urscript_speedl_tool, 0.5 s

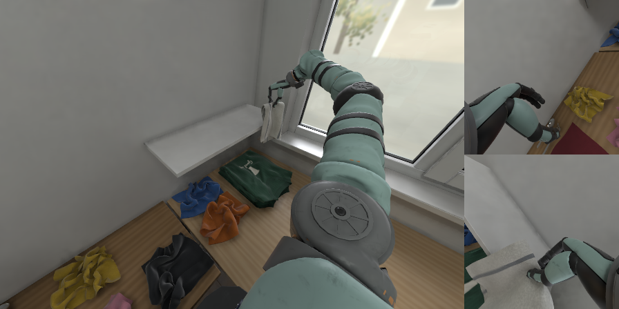R 184 248 699, -9 99 9, -82 -12 55, 2, tips 19 27 105, 14 44 106, 2 38 106. L -497 360 21, 0 100 0, 56 0 -83, 50, tips 13 -8 104, 18 -71 105, 4 -71 106. Base. Head -46 37. Camera 1537, 1 61 79, 100 -1 0

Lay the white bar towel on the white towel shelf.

speedl(in_tool([-0.024, 0.136, 0.050, -0.29, -0.13, 0.01]), a=5) # right
rq_move(255) # right
set_thumb([0.000, 0.000, 0.000]) # right
set_index([0.000, 0.000, 0.000]) # right
set_middle([0.000, 0.000, 0.000]) # right
speedl(in_tool([-0.001, 0.000, 0.000, 0.00, 0.00, 0.00]), a=5) # left
rq_move(97) # left
set_thumb([0.000, 0.000, 0.000]) # left
set_index([0.000, 0.000, 0.000]) # left
set_middle([0.000, 0.000, 0.000]) # left
set_base([0.000, 0.000, 0.000])
set_head([0.00, 0.00])
